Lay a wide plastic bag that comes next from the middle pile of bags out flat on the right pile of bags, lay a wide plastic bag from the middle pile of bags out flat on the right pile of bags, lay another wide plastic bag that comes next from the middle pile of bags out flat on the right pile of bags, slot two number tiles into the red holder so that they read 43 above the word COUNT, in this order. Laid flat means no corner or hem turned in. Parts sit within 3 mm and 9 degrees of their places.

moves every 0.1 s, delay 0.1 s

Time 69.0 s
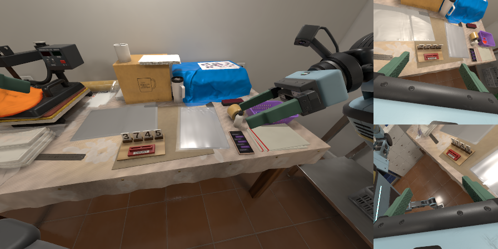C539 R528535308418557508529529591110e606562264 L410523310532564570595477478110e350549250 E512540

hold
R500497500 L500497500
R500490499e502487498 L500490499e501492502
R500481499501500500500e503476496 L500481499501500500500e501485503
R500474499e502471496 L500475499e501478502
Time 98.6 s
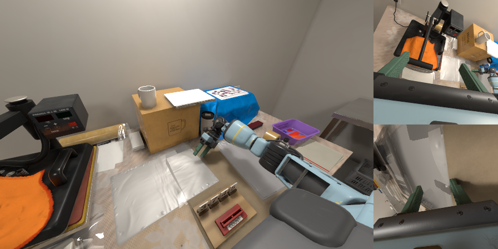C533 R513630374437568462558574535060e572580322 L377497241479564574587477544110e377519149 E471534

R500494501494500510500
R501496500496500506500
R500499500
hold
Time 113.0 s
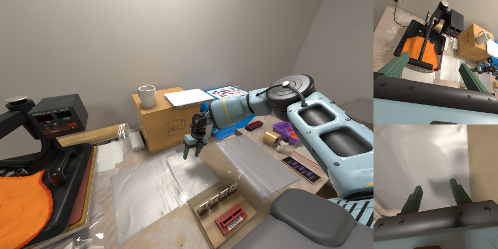C533 R498623363477597487584526548061e562532330 L377497241480564574587477544110e378518149 E471534

R493519498
R497515498e496512502
R498509499e500509501
R500504500e500505501
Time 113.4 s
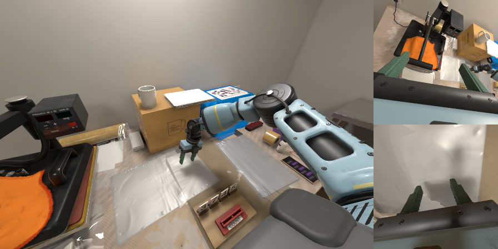C533 R495631363478597487583526550061e560537331 L377497241479564574587477544110e377519149 E471534

Re501503501
hold
hold
R500500500
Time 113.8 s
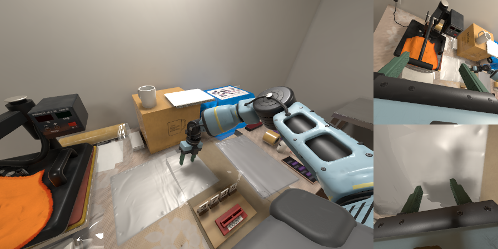C533 R495631363478597487583526549061e560537331 L377497240480564574587477544110e377518149 E471534

R500504500
R500506500
R500506500
R500500500
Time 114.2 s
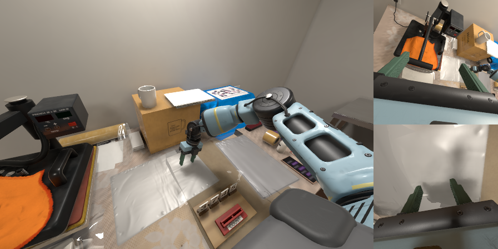C533 R495632363477597487583526549060e560538331 L377497240479564574587477544110e377518149 E471534

hold
hold
hold
hold
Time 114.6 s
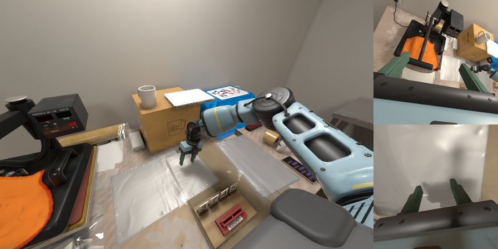C533 R495632363478597487583526549060e560538331 L377497240480564574587477544110e377518149 E471534

hold
R500494500
R502487500499500501500
R506479500499501503500
R512474500498503503500
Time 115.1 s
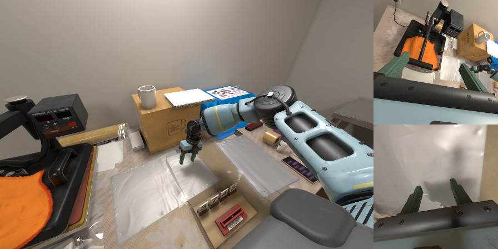C533 R496628363477596486583527549061e563535331 L377497240480564574587477544110e378518149 E471534

R522472499498506503500
R531473498499510503500
R541478496499514502500
R547484495499516501500e552489482
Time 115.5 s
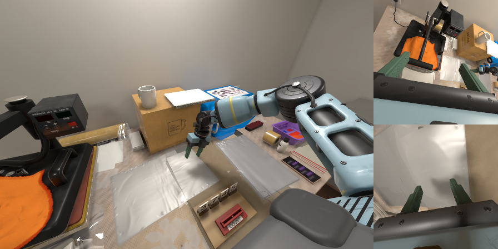C533 R507617362471595488587532539061e579526327 L377497240480564574587477544110e377518149 E471534

R550487494499517502500
R550487494500517502500
R550487494500517501500
R550487495499517501500
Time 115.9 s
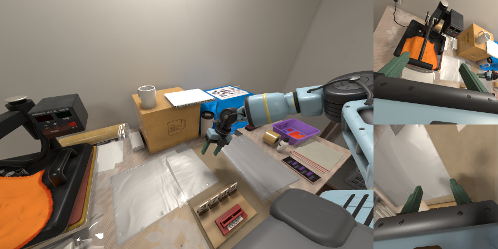C533 R529610360466594496593535515061e603525315 L377497240480564574587477544110e377518149 E471534

R550488495499516501500
R549488495500516501500
R544489495500515500500
R537491495499513500500
